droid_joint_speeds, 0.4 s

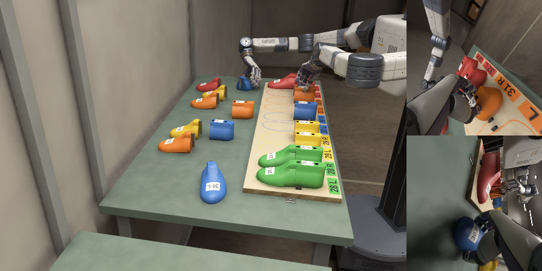R joints 54 60 -47 59 122 -95 -148, 563 -417 1, 50 41 -76, -64 77 0, 68, tips 14 7 124, 21 90 125, 4 89 125, -12 83 121, -27 85 109. L joints 91 16 -94 114 81 -44 -20, 381 -142 63, 32 -17 -93, 42 91 -2, 21, tips 16 -31 123, 22 -67 125, 4 -66 125, -12 -62 121, -28 -64 110. Torso joints 633. Base. Camera 1012 1251 585, -12 -88 -45, -99 14 -2

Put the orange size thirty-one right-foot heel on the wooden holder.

[0.07, 0.03, 0.04, 0.06, 0.00, -0.06, 0.11, 0.24, -0.004, -0.119, 0.027, 0.003, 0.076, 0.008, 0.001, 0.046, 0.007, -0.001, 0.021, 0.002, 0.000, 0.005, 0.000, 0.08, 0.01, 0.10, -0.01, 0.15, -0.07, -0.05, 0.73, -0.004, 0.095, 0.041, 0.005, -0.065, 0.021, -0.002, -0.036, 0.012, -0.002, -0.023, 0.005, 0.000, -0.010, 0.000, 0.000, 0.000, 0.000, 0.000]
